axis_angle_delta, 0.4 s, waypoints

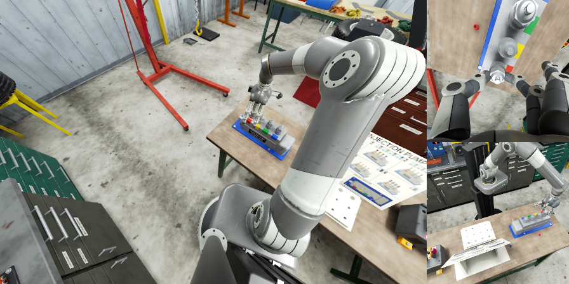R 617 154 184, 0 0 -100, -100 5 0, 24, tips 0 -26 175, 30 98 175, 0 22 177, -30 96 176. Base. Camera 1 180 819, 46 17 -87, 35 -94 0

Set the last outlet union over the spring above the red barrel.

position: 0.1 0.0 -0.3; rotation: 0.00 0.00 -1.00 3.3; gripper: 0.9; thumb: 0.0 2.6 -1.1; index: 0.0 -0.3 0.1; middle: 0.0 -3.9 -2.0; ring: 0.0 -0.1 0.0
base: 0.0 0.0 0.0
